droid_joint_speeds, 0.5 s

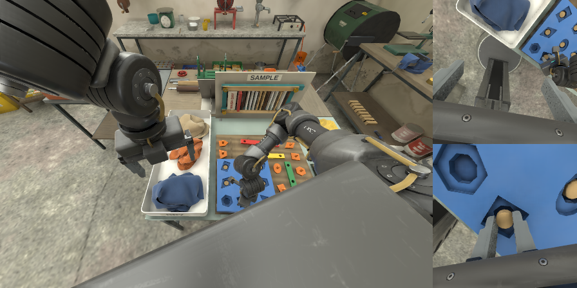R joints 63 29 -125 125 -60 -46 -42, 245 -223 52, 0 0 -100, 68 -73 0, 23. L joints 125 4 -87 128 -70 30 -139, 317 20 480, 0 0 -100, 0 -100 0, 110. Torso joints 904. Camera 118 -27 790, 54 -22 -81, -38 -93 0

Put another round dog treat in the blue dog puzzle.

[-0.03, 0.00, 0.00, -0.04, 0.03, -0.02, -0.05, 0.66, 0.00, 0.00, 0.00, 0.00, 0.00, 0.00, 0.00, 0.00, 0.000]
